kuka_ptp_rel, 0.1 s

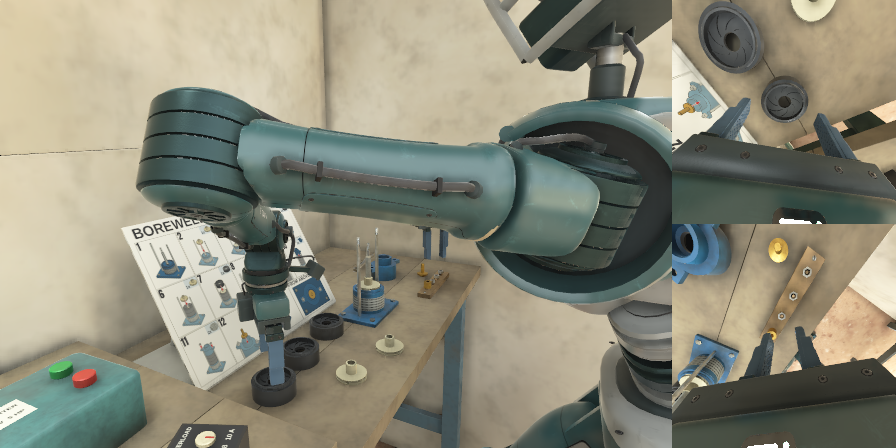R joints 81 81 -86 123 -95 87 -92, 355 -347 100, 1 -2 -100, -71 -71 1, 31. L joints 106 42 -123 107 -85 65 -69, 441 197 62, 1 0 -100, -77 64 -1, 88. Torso joints 324. Base. Camera 37 639 410, 52 -83 -22, -85 -52 -3

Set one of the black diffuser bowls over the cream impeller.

L: PTP_REL {A1 -0.43, A2 -0.12, A3 -0.14, A4 -0.05, A5 -0.41, A6 -0.37, A7 0.23}
